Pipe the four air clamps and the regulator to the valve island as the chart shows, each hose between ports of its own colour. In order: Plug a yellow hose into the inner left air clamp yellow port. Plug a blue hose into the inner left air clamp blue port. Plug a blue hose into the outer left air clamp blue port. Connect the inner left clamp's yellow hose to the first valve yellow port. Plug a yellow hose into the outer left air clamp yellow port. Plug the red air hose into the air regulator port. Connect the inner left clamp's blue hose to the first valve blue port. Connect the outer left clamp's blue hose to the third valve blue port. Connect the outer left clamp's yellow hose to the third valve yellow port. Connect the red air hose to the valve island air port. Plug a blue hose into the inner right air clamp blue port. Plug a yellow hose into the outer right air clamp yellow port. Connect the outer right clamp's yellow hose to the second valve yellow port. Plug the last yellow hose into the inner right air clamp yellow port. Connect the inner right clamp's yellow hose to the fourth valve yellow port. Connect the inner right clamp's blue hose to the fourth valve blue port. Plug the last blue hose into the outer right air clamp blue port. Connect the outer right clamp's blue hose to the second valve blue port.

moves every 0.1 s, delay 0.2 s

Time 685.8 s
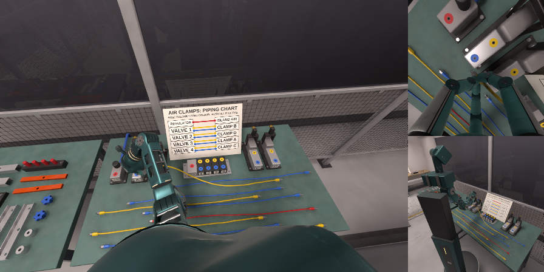C551 R425678342495599512588499547000t500500650i510506652m490506652e470633286 E466551

R512506522515492472500t500524482i467481471m532481472
R512508521514493473500t500524481i466480469m533481470
R511508518513493476500t500525480
R509507514510494482500i465480468m534480469
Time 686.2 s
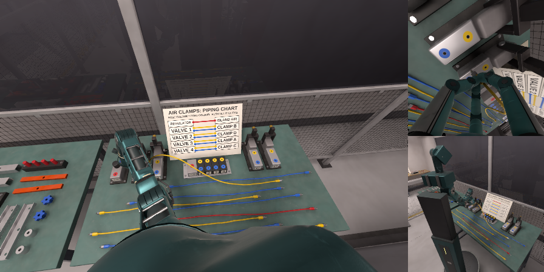C551 R432680353536586536569449552000t500500650i510506652m490506652e461628288 E466551

R507506509507496488500t500526479i464479466m535480467
R504505505504498493500i463479465m536479466
Rt500527478
hold
